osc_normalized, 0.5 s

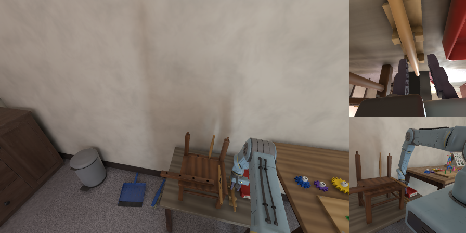R 564 -69 607, -35 10 -93, 0 -99 -10, 29. Camera 27 202 1487, 81 17 -57, 20 -98 0

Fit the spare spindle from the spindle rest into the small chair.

[0.002, 0.007, -0.139, 0.000, 0.000, 0.000, 0.18]
